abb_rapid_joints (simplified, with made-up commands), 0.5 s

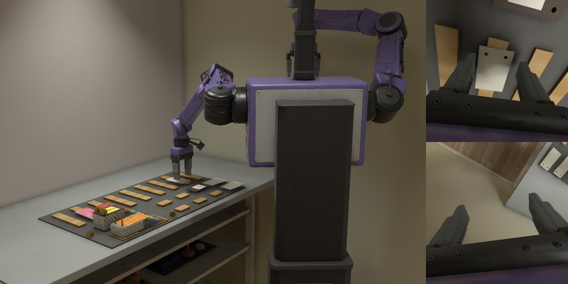R joints 143 19 60 82 102 113 -167, 484 -76 461, 0 0 -100, 0 100 0, 94. L joints 104 -3 -31 68 58 -56 31, 573 395 47, -1 0 -100, -81 59 1, 64. Torso joints 825. Base. Camera -1448 280 678, 97 -1 -24, -1 -100 -1
T_ROB_R: MoveAbsJ [142.5,19.3,60.4,81.6,101.9,112.5,-166.9], v10, fine, tool0;
T_ROB_R: g_MoveTo 94.0;
T_ROB_L: MoveAbsJ [103.9,-2.9,-31.2,68.1,58.2,-55.7,30.6], v10, fine, tool0;
T_ROB_L: g_MoveTo 64.1;
Set_torso [824.9];
Set_base [0.0,0.0,0.0];

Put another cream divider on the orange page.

T_ROB_L: MoveAbsJ [103.0,-2.3,-30.9,66.4,58.1,-55.9,30.3], v20, fine, tool0;
